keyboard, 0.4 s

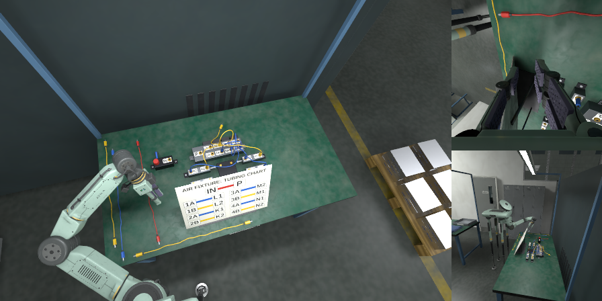R -217 1007 243, 33 89 -30, -27 39 88, 27. Base. Camera 1189, 7 90 43, 100 -8 0

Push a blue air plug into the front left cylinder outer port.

> a33 f9 s42 i6 e14 l5
